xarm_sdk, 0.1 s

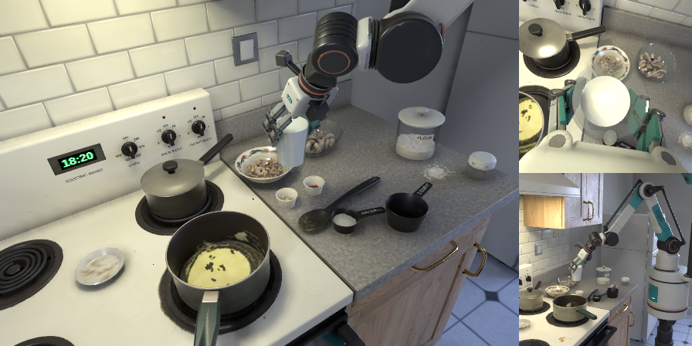R 678 -103 229, 38 -43 -82, -75 -66 0, 82. Camera 554 569 589, 24 -79 -57, -97 -24 -7
arm.set_servo_cartesian([678.2, -102.5, 228.7, 180.0, -34.7, -48.7])
arm.set_gripper_position(583)

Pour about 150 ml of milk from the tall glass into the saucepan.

arm.set_servo_cartesian([695.5, -52.5, 231.3, 179.9, -34.7, -46.2])
arm.set_gripper_position(513)
